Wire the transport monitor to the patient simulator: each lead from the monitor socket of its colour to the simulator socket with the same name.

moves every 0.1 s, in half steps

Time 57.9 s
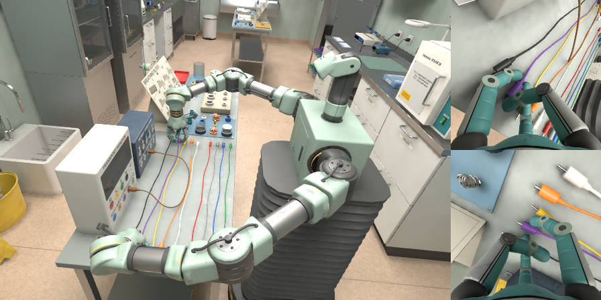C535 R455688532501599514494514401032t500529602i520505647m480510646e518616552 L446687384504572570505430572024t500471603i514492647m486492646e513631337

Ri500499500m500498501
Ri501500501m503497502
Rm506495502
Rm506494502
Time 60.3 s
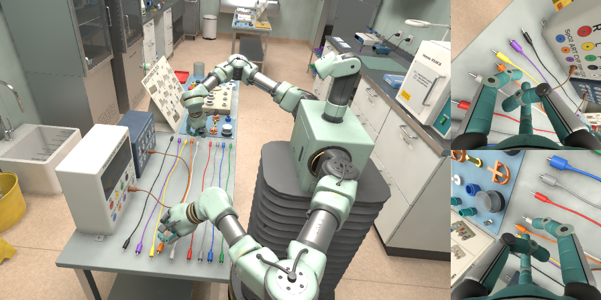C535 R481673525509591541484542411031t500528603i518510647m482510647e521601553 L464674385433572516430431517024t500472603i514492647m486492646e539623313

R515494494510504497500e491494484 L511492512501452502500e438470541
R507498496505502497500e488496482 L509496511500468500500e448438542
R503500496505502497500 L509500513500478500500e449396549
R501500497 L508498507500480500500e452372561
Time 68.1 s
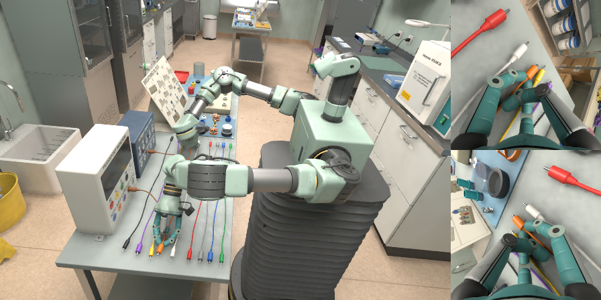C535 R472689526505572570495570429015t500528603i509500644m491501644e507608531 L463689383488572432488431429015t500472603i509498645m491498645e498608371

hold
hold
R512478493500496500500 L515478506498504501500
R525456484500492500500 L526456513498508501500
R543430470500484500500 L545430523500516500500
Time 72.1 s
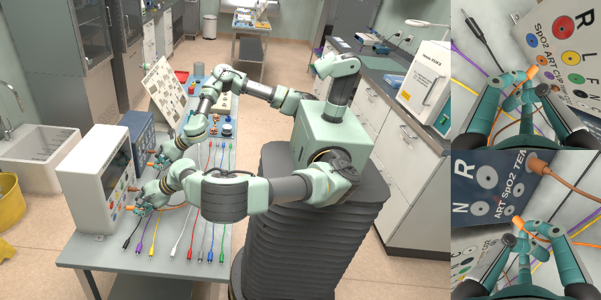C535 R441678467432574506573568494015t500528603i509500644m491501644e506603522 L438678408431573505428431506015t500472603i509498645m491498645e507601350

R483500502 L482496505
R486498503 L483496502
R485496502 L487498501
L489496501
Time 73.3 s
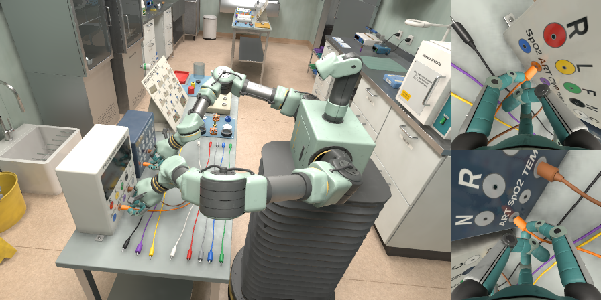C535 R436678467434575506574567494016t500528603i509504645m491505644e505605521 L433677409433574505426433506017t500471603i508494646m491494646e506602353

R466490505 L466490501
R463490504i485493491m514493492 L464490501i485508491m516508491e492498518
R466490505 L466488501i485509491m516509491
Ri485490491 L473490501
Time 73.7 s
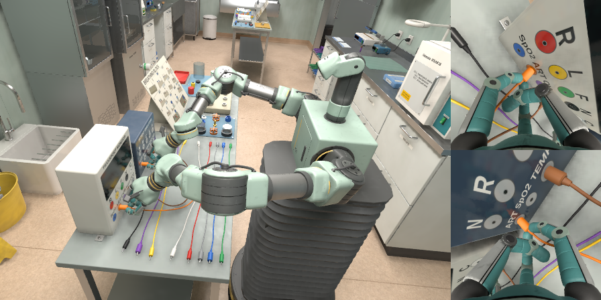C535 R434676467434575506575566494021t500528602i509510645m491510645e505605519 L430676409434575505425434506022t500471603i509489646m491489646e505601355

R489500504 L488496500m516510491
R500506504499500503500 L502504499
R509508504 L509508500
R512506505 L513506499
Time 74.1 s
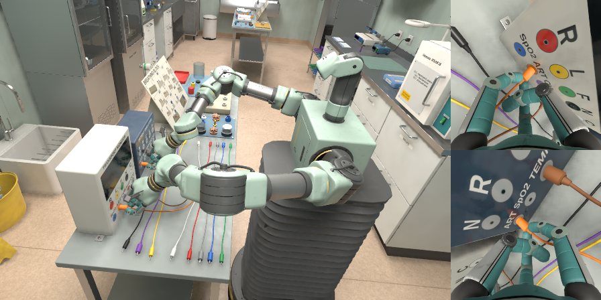C535 R434677467434575505575566494018t500528603i509507645m491507644e505605520 L431677409433574505426433506019t500471603i509492646m491492646e505601354

R511502503
L506498499
hold
hold
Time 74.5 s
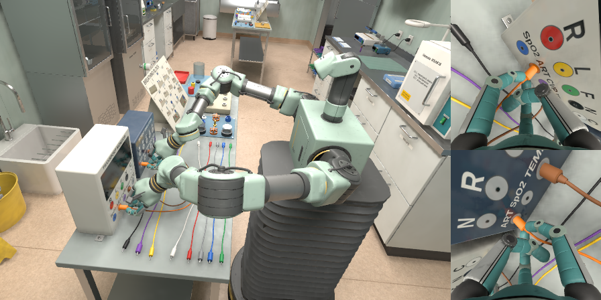C535 R435678467434575505574566494016t500528602i509502644m491503644e505604521 L432677409433574505426433506016t500471603i509496645m491496646e506601353

hold
Li508495500m492495500
Li512493499m488493499
Li513493498m487492498
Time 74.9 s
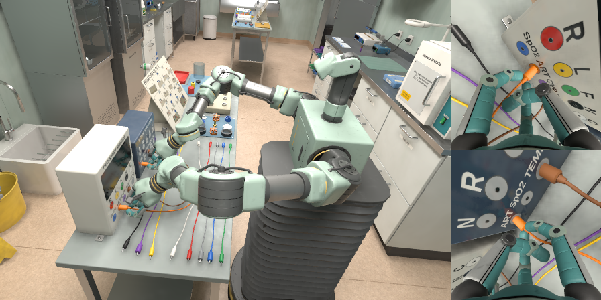C535 R435678467434575506574567494015t500528602i508502644m490502644e505604521 L432677408433574505426433506027t500471603i516492644m484492645e506601353

Li506496501m494496501
Li498501502m502501502
Li494503503m506503502
Lm506503501
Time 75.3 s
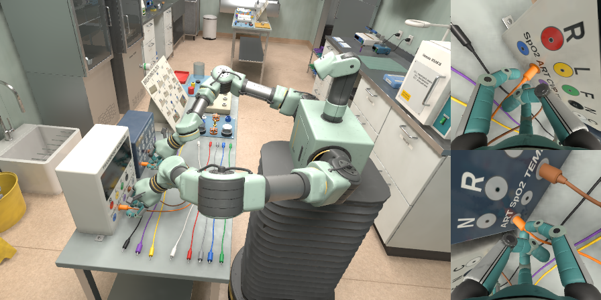C535 R435678467434575506574567494015t500528603i508502644m490502644e505604521 L432677408433574505426433506028t500471603i516491646m483491646e506601353

Lm504502500
Li498501500
hold
Li499500500m501500500
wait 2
Ri510506499m490506499
Ri513508498m487507498
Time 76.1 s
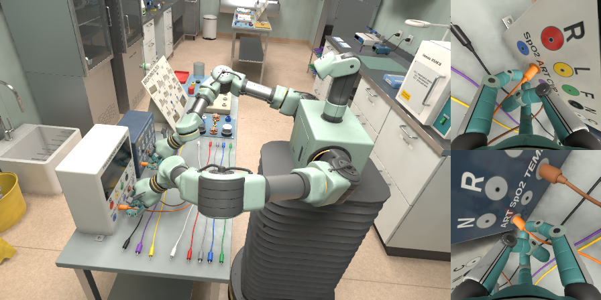C535 R435678467434575506574567494017t500528603i509503643m489503644e505604521 L432677408433574505426433506024t500471603i514493647m487492646e506601353

Ri513507498m487507498
Ri506504502m495504502
Ri497500504m503500504
Ri494499504m507499504
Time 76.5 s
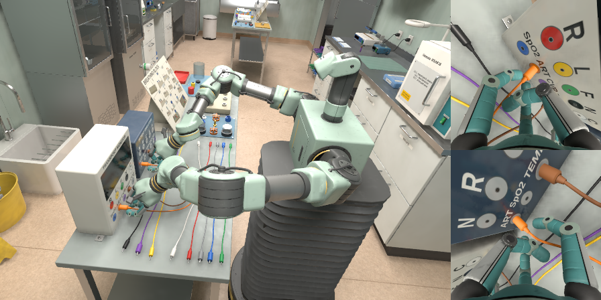C535 R435678467434575506574567494033t500528602i520510644m479510644e505604521 L432677408433574505426433506024t500471603i514493647m487492646e506601353

Ri494498502m507498502
hold
hold
hold
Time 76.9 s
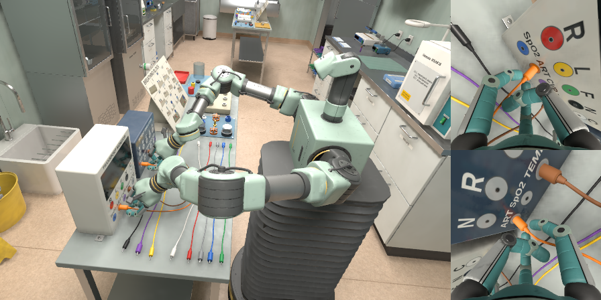C535 R435678467434575506574567494024t500528602i514508646m486508646e505604521 L432677408433574505426433506024t500471603i514493647m487492646e506601353

R517480506499506498500 L517480498502496499500
R532462517498514497500 L533462493503488496500
R542448531498530492500 L542448488505478493500
R542450547495542487500 L541450484506468490500
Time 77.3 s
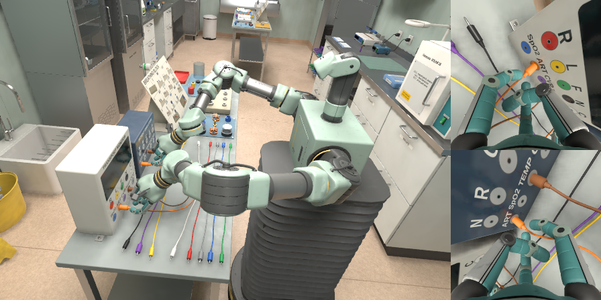C535 R440672471437576512575564485024t500529602i514508646m486508646e506600522 L437672407434575501425434498024t500471603i513493647m487492646e508597351

R529462561495554482500 L528464480509460488500e502468517
R515474569492560482500 L513476479510454485500
R506486572492562482500 L503486480510452485500
R504488573490562483500 L500488479510452485500
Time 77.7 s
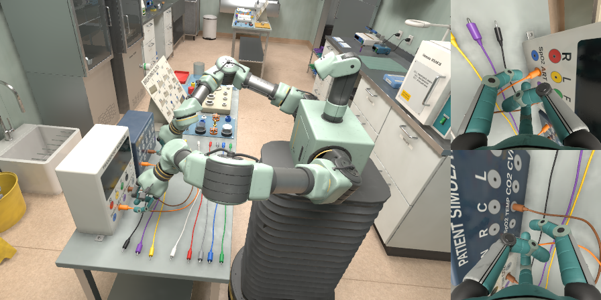C535 R444668483453584528571555456024t500528602i514508646m486508646e508595523 L439668402442581489423442474024t500471603i513493647m487492646e508592354

R503490576489562483500 L499490478510452485500
R504490578487562484500 L501490477510452485500
R504492578485562485500 L500492475510452485500
R503492580483562486500 L501492477510452485500
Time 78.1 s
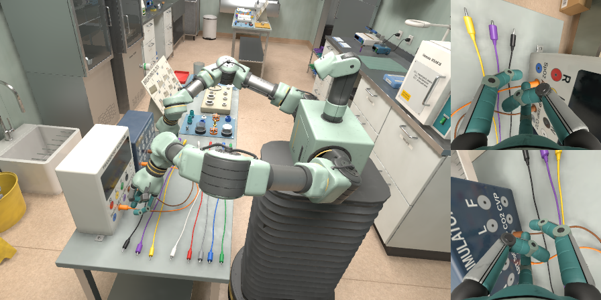C535 R445667497473590534554544428024t500528603i514508646m486508646e508596525 L439667398455587479430451448024t500471603i513493647m487492646e507591357

R503494583483562489500 L500494475510452485500
R504496585482562492500 L500494475510452485500
R505498588482562492500 L499498473511452487500
R505498588481562495500 L499498473511452487500
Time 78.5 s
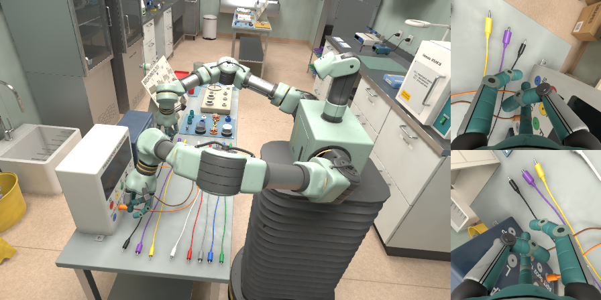C535 R445667511491595531524532408024t500528602i514508646m486508646e510598530 L439667393470592474444461427024t500471603i513493647m487492646e505592360

R504504585482560496500 L499504473511454487500
R504510578481558499500 L499512473508456486500
R505524566484552500500 L499524478509460488500
R505534554485546502500 L501534481508464489500
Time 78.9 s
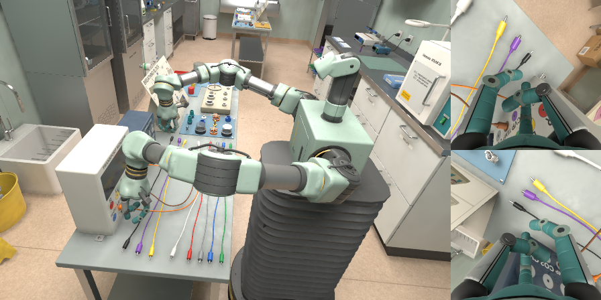C535 R446670525501598521491521403024t500528603i514508646m486508646e511602537 L438670389484595473463469412024t500471603i513493647m487492646e503596363

R504542537488538500500 L502542487507470492500
R504544528489532501500 L501546490505476493500
R504540516492524502500 L501544493504482495500
R504532511495518503500 L502536495503486496500
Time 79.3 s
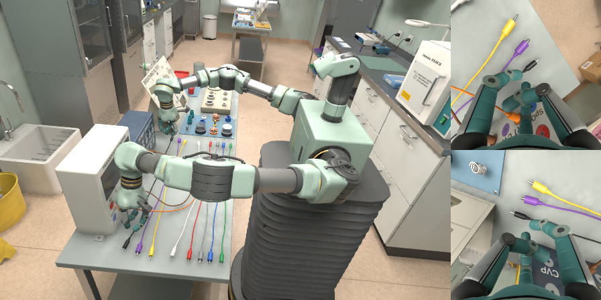C535 R446678529504599514473515405024t500528602i514508646m486508646e512609541 L438678387493596475475474407024t500472603i513493647m487492646e501602365

R505520504496512500500 L503520498
L504508500502496499500
R503500501500502500500
hold
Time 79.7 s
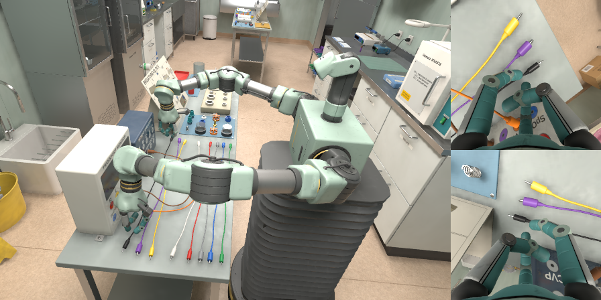C535 R446680530504599513469514406024t500528603i514508646m486508646e512611541 L439680387494597475477475406024t500471603i513493647m487492646e501604365

hold
R503496498 L502496499
hold
R503500498502494499500 L501500497498502501500
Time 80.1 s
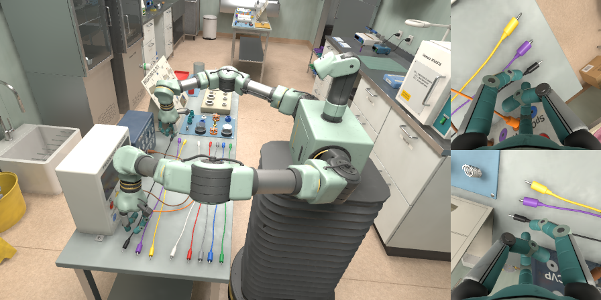C535 R446680530504599513469514406024t500529602i514508646m486508646e512611541 L438680387494597475477475406024t500471603i513493647m487492646e501604365

R503506498506484499500 L498506497498506501500
R503514498511476499500 L494512494498510501500
R503516498513472499500 L494516494500510500500
R505518497512472498500 L493516492500512500500
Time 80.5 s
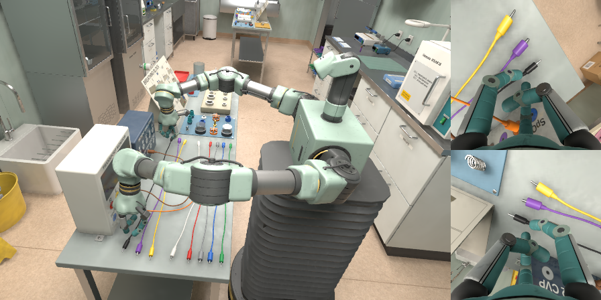C535 R446683530503598520483520404024t500528602i514508646m486508646e511611540 L437682386493596475473474407024t500471603i513493647m487492646e500606365

R505516497512470498500 L494516494500512500500
R504518500511476499500 L493518492500510500500
R504522503 L498522492
R503524505 L501524493
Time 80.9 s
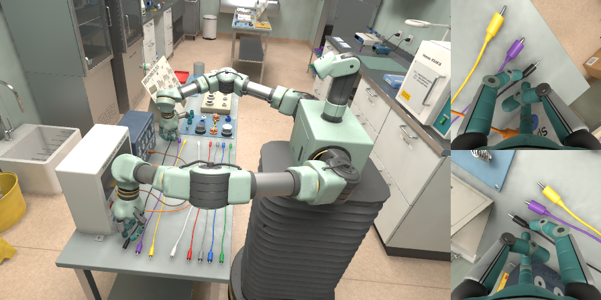C535 R446686530501597526495526403024t500528603i514508646m486508646e511612540 L436686385492597475468474409024t500471603i513493647m487492646e500608365

R503520505 L502520495
R502512503500500500500 L501512497
Ri499500501
Ri499501501m500501501 L503504498i500499501
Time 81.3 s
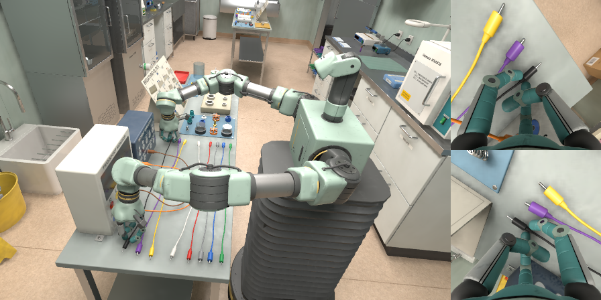C535 R446688530501597525495525403023t500528602i513507646m487507646e510614540 L436688385491597476468474409023t500471603i513493646m487493646e500610365

Ri499502502m500502502 Li501498501m499499501
Li501497502m498498502
Ri501504502m499503502 Li502496502
Rm499504502 Li482509491m518510491
Ri502505502 Li481510489m519511489
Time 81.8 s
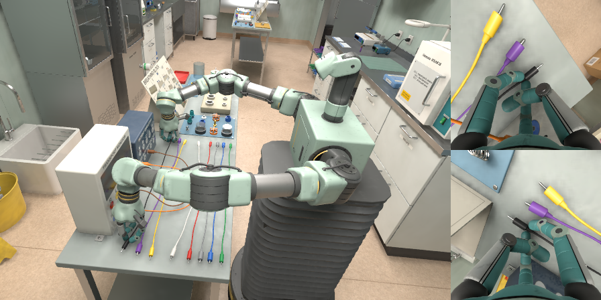C535 R446688530501597525495525403022t500528603i513507647m488507647e510614539 L436689385491597476468474409016t500471603i509496645m491497645e500610365

Li485508491m516508491
Li488502494m514501494
L502498499i488500495m513499495
hold
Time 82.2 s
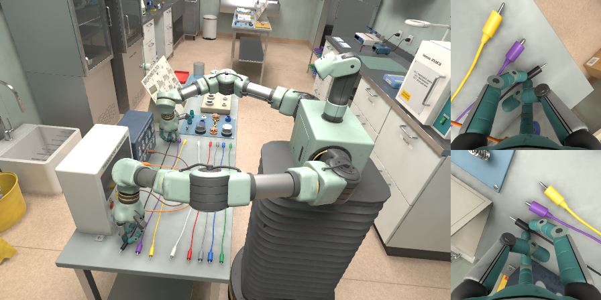C535 R446688530501597525495525403023t500528602i513507647m488507647e510614539 L436689385491597475468474409014t500472603i508499645m492499645e500611365

hold
hold
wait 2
Ri482490489m517490489
Ri481489488m518489488
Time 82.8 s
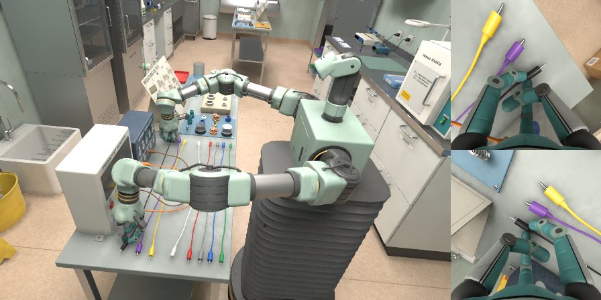C535 R446688530501597525495525403020t500528602i511506646m490506646e510614539 L436689384491597475468474409015t500471603i508498645m492499645e500611365

Ri485491490m515491490
Ri487496493m513496493
R505498504i487498494m513498494
hold
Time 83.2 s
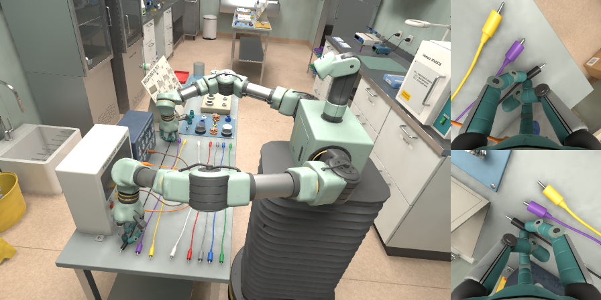C535 R446689530501597525496525403015t500528603i509502644m491502644e510614539 L435689385491597475468474409015t500472603i508498645m491498645e500610365

hold
hold
hold
R513484502 L512484498
R522466502 L522466499
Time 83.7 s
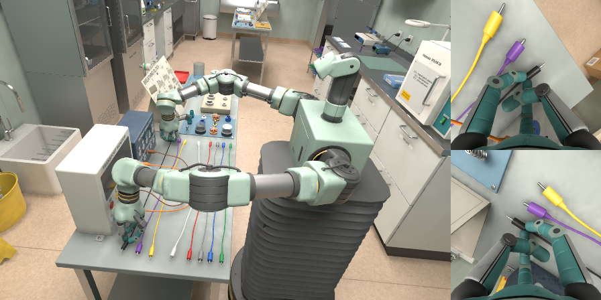C535 R447688530501597525496525403015t500528602i509502645m491502645e511614540 L436688385492597475468474409013t500471603i507497644m493498645e500610365

R537446498 L541446500500496500500
R555436492 L557436500500492500500
R572436485 L574436498500484500500
R584444483 L587446495500476500500
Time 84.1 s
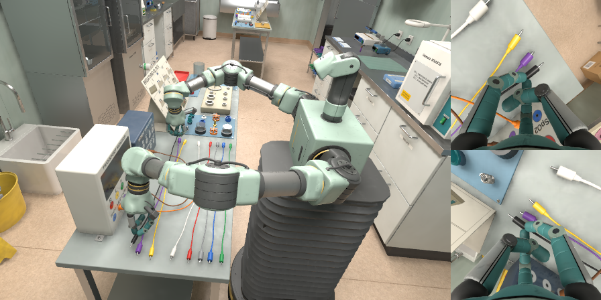C535 R456678529501597526495526403013t500528603i508502644m492502644e515606547 L446678384493596475473474407013t500472603i507497645m493498645e504602358

R589468478 L594468492500470500500
R586494478502502499500e526482531 L592492488500468500500
R569524480 L573522487500474500500e517502468
R550542486 L552542487499480498500
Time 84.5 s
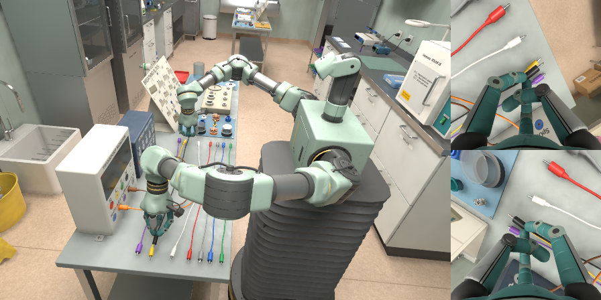C535 R470678525501596527495527404014t500528602i508502644m492502644e521602553 L461677382496596474490474404013t500471603i507497645m493498645e509597349

R527550492499502498500 L530552488499488498500
R516550496 L516550491
R509540500 L509540495
R507530501 L505530497
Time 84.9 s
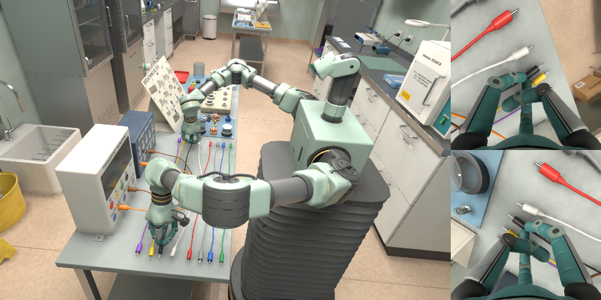C535 R473686524502597526494526404014t500528602i508501644m492501644e521607555 L463686381498596473494473404013t500471603i507497645m493498645e509602348

L505516497
hold
R502498499
hold
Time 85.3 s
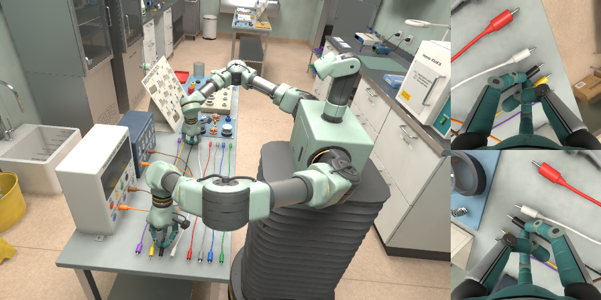C535 R473688524502597526494526404013t500528603i508501644m493501644e521608555 L464688381498596473494473404013t500471603i507497645m493498645e508603347

hold
L503498501500498500500
Li506496500m494496500
Li513492499m487492499
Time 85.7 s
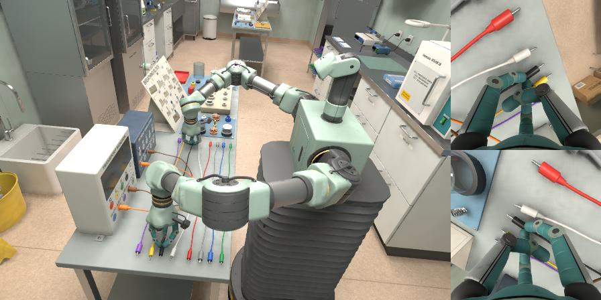C535 R473688524502597526494526404013t500528602i508501644m493501644e521608555 L464688381498596473494473404016t500471603i509496644m491496644e508603347

Li513493498m487493498
Li508495500m492495500
Li499500502m501500502
Li496502503m504501503
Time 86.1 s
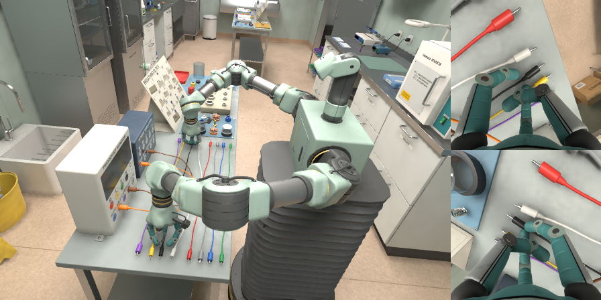C535 R473688524502597526494526404013t500528603i508501644m493501644e521608555 L464688381499596473494473404030t500472603i518490645m482491645e508603347

Li495502502m505502502
hold
Li498501501
hold
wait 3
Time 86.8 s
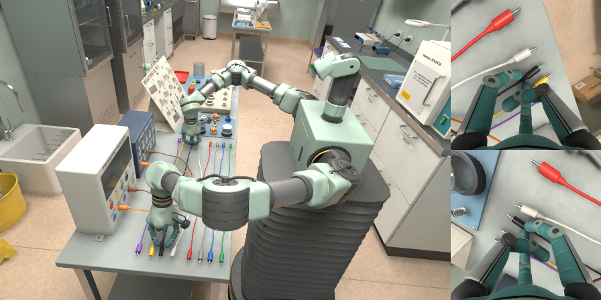C535 R473688524502597526494526404013t500528602i508501644m493501644e521608555 L464688381499596473494473404024t500471603i513492647m486492646e508603347

L501498497
hold
hold
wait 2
Ri510506499m488507501
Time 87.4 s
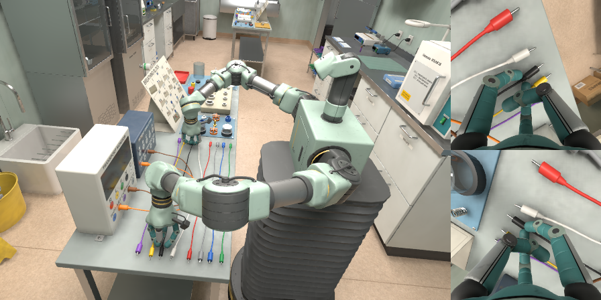C535 R473688524502597526494526404013t500528602i508501644m493501644e521608555 L463688380499596473494473404024t500471603i513492647m486492646e508603347

Ri513508498m485509500
Ri513507498m486508499
Ri505504502m495504502
Ri498500504m503500503
